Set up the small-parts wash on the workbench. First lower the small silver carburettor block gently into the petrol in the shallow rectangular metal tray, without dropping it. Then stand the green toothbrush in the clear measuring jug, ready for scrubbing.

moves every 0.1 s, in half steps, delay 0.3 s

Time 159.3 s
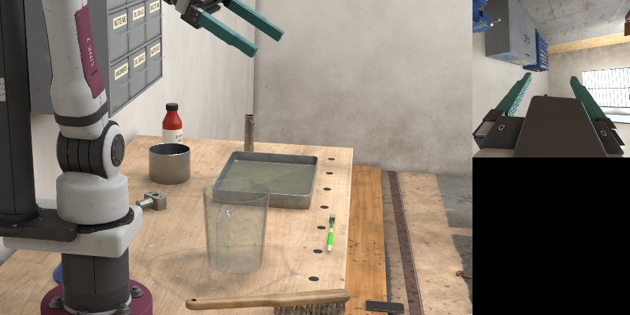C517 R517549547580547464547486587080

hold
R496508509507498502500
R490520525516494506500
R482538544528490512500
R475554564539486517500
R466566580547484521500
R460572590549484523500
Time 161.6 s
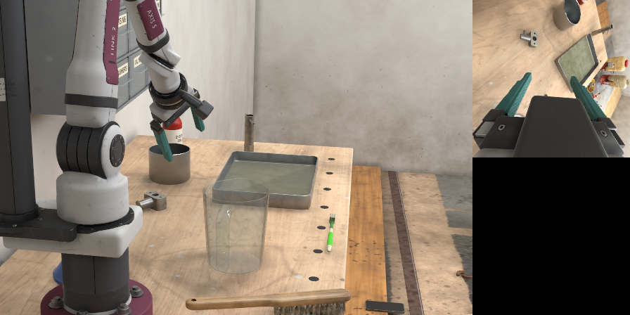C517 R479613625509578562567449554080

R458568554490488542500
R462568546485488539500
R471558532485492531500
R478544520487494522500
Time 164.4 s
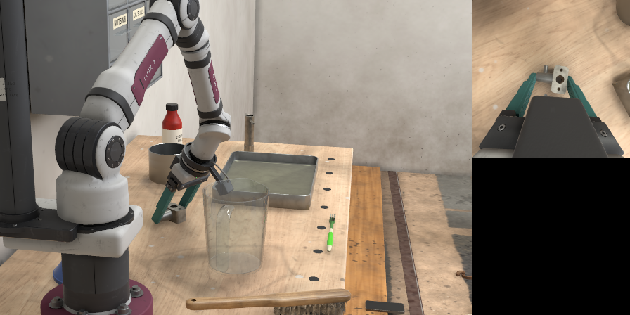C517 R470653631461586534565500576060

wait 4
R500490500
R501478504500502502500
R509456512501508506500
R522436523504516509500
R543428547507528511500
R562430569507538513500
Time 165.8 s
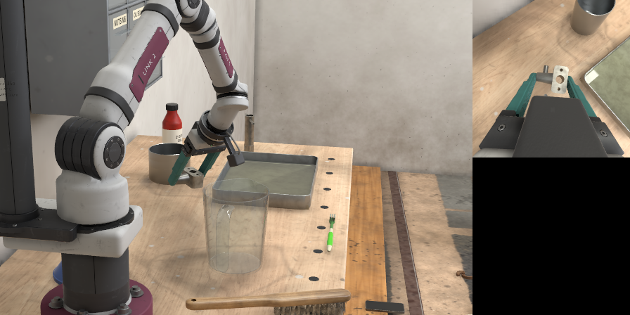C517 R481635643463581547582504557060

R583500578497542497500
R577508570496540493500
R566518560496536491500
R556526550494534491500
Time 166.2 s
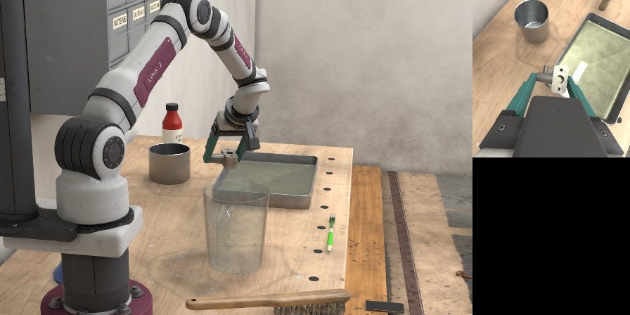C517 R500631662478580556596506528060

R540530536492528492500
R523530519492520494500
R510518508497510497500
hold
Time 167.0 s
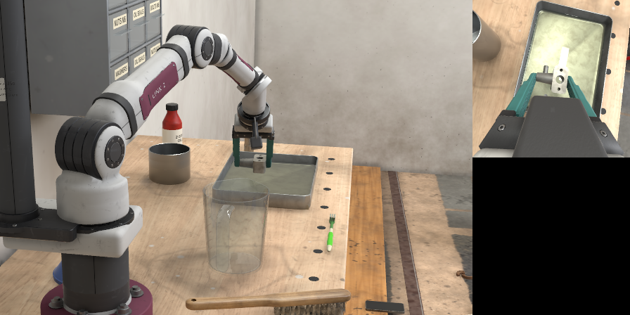C517 R515638675502585553600500496060

R500532500
R500540500
R500540500498502500500
R500536500
R500528500500500498500
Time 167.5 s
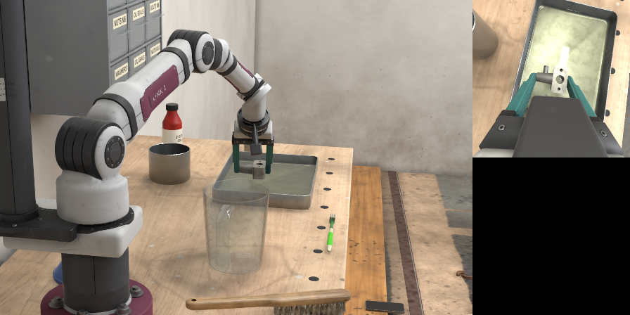C517 R515643675502585553600500496060

R500520500
R500516500
R500510500
R500504500
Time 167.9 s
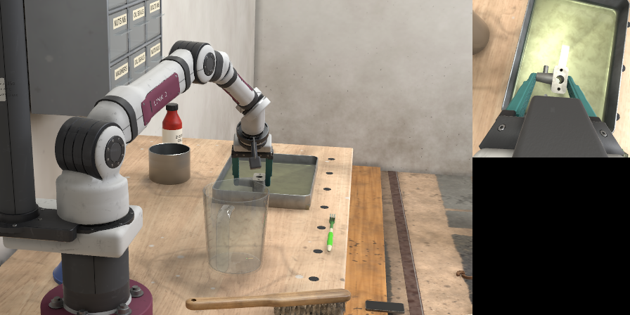C517 R515650675503586552600500496060

hold
hold
R500502500500500500518
hold
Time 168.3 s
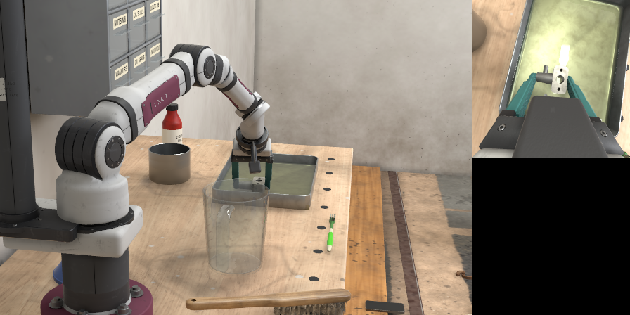C517 R515652675503586552600499496060

hold
hold
hold
hold
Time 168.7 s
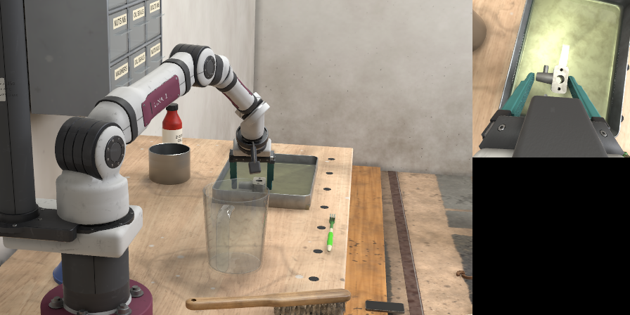C517 R515652675503586552600499496075

hold
hold
R502490500
R501474498502500501500
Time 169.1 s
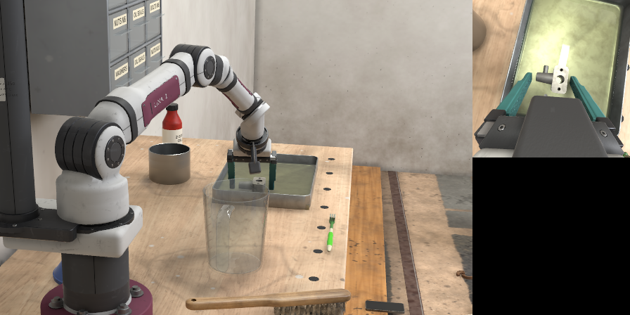C517 R515652675503586552600499496078

R503452489507500502500
R509434477509498504485
R517428459510498506500
R526432440508498508471
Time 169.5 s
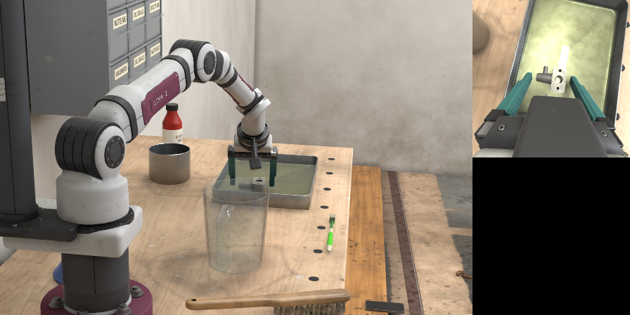C517 R516648674502585553600500496078

R534444422508500508500
R539458408508502506481
R542472401505502503500
R544484396502502501500
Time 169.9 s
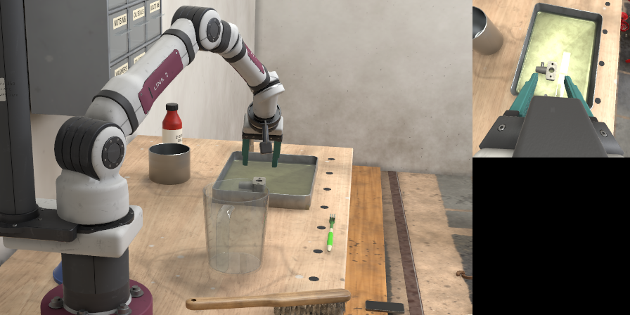C517 R520633664498580560600505497049

R546496394502504500500
R546504394500504500500
R547510391498504499500
R548516393497506497500
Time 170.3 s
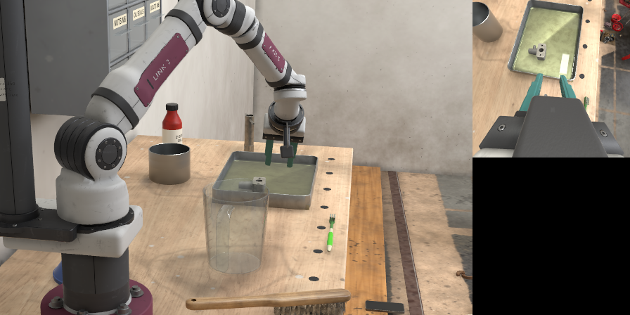C517 R530627642499577564600507494034

R546524396497508495500
R547530398497508495500
R548538402496508493500
R544548413496508493500
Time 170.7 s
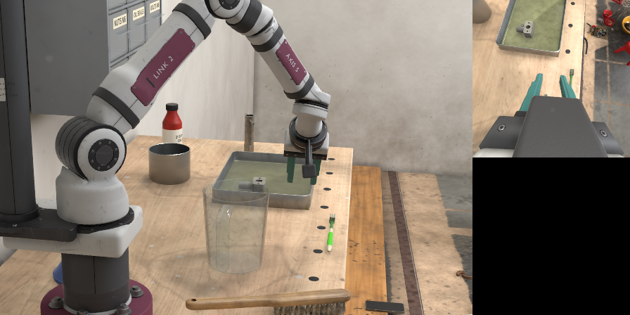C517 R540630620503577564599505490034

R533552442497508495500
R522546472497506497500
R512528489
R503510495
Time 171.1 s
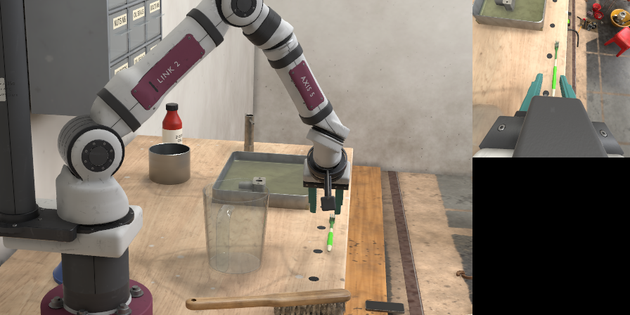C517 R550638600510577563599500484034

hold
hold
R502512508
R502526516
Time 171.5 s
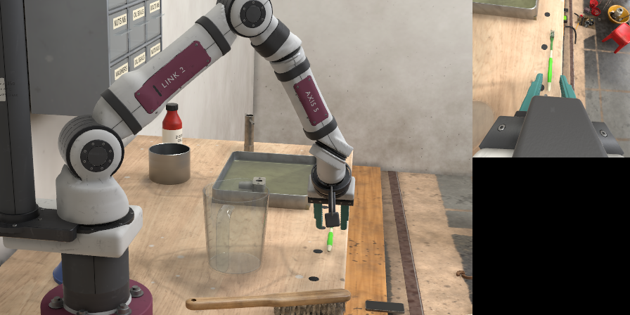C517 R552643598512578562598499483034

R502532518499498502500
R502534518
R501530514
R502522510500500500500
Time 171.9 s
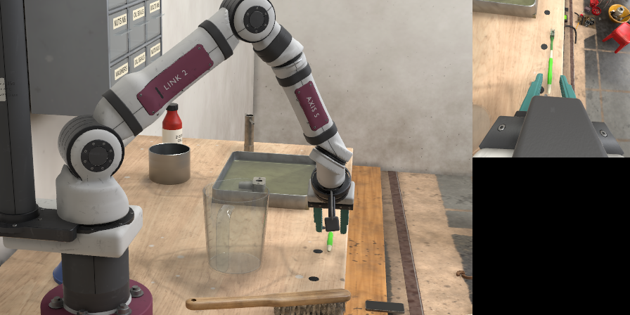C517 R552647600511578561599499483034

R501514506
R501508504500500500466
hold
R500502500
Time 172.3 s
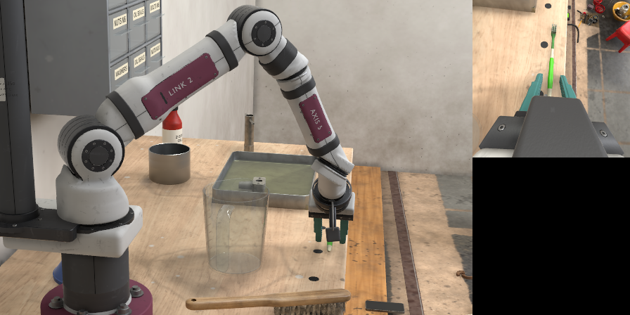C517 R552653603510579561599500484034

hold
hold
hold
hold
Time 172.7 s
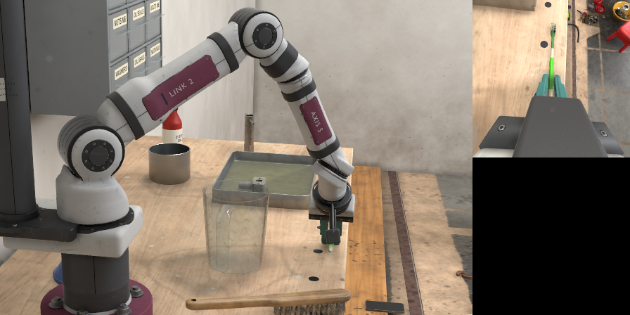C517 R552654603510578561599500484011

hold
R500492502499496494500
R500480500497494486500
R501462498494490475500
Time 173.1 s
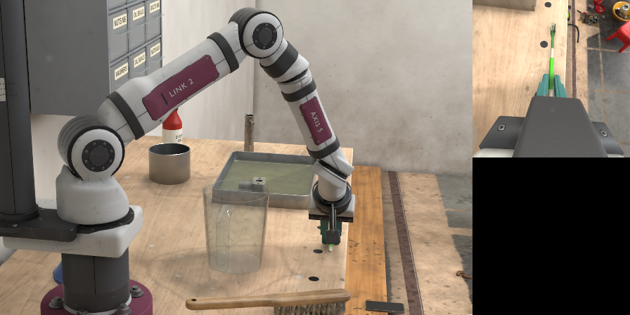C517 R552654603510578561599500484010

R503444497489486466500
R499428496486484458500
R495420495483480455500
R491418490477480458500
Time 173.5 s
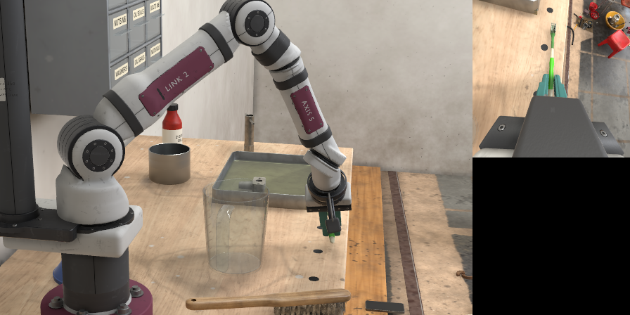C517 R553647603518579559598485490010

R486420487471480460500
R482422486468480463500
R480422484465482465500
R477424483463482466500
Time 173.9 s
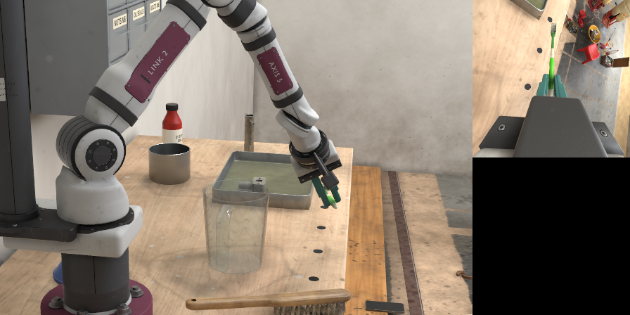C517 R551630601536578551589454508010

R472428480459482469500
R468430477456482472500
R461430475455482476500
R456430472456482480500
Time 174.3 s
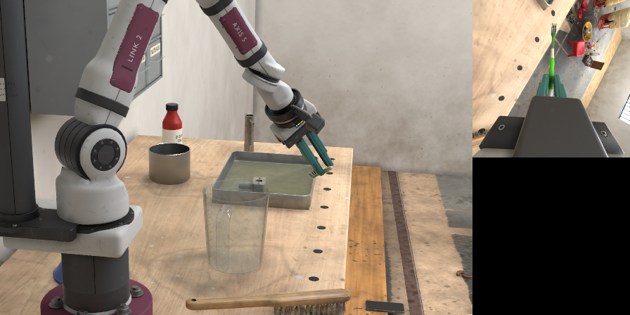C517 R547613597551578536571438534010

R451432469453480485500
R447434468452480489500
R445438468451478492500
R442442467452478495500
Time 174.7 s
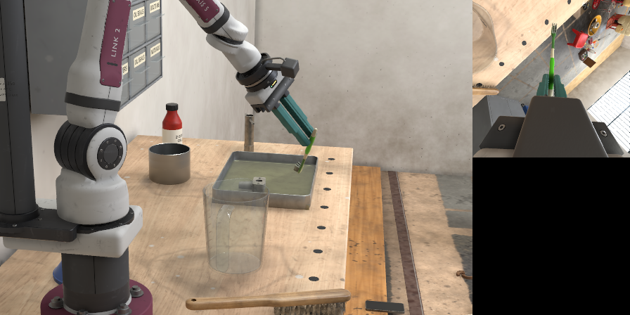C517 R537597591561577518553443563010

R440446465452478497500
R440454465452478497500
R445464468454478499500
R459482475463484501500
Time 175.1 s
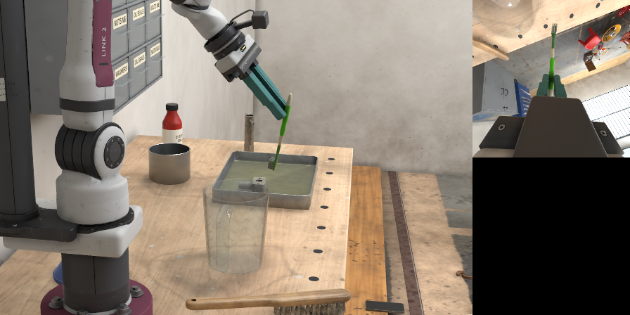C517 R525584584564577501537468587010

R471496482471490501500
R485502491
R498500499496498501500
hold
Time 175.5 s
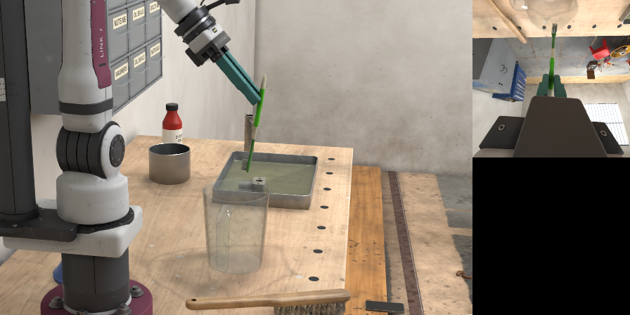C517 R514578577566574488523496597010

hold
hold
hold
R498518500500500498500
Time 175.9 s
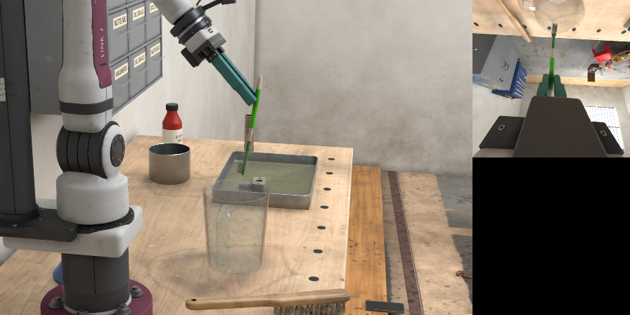C517 R513578576565574486522500598010

R496540501
R494562501499500496500
R492578502
R496586501
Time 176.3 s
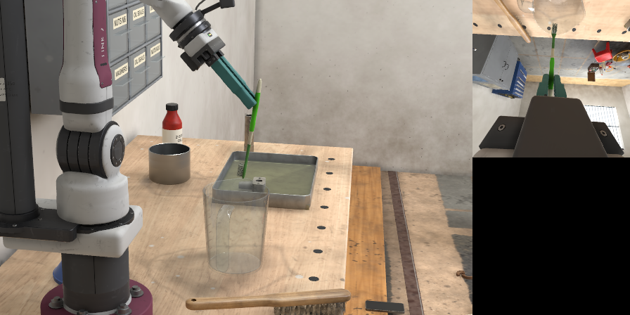C517 R512581577566573485522500598010

R502588500
R506588499
R508586498
R506570499
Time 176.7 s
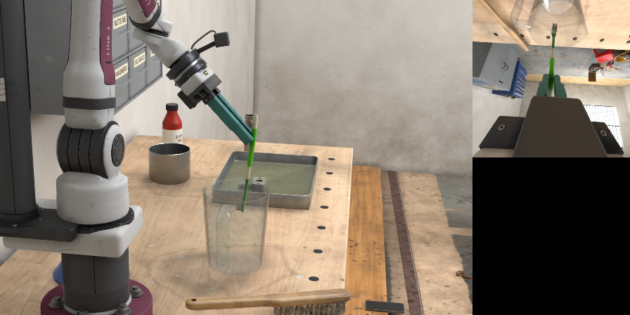C517 R512598577568572485522500598010

R502554500
R500538500
R498526500
R498516500500500500500
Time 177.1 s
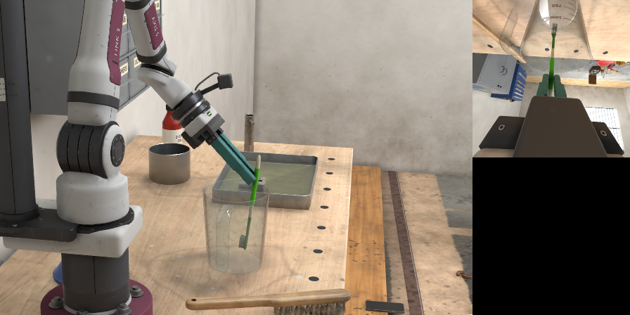C517 R513615576567572485522500598010

R498510500
hold
hold
hold
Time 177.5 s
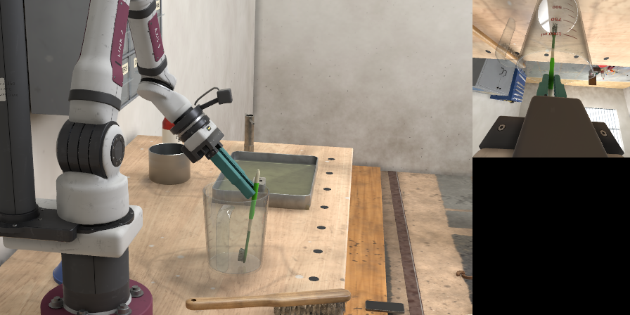C517 R513620576567572485522500598010

R500500500500500500512
hold
hold
hold
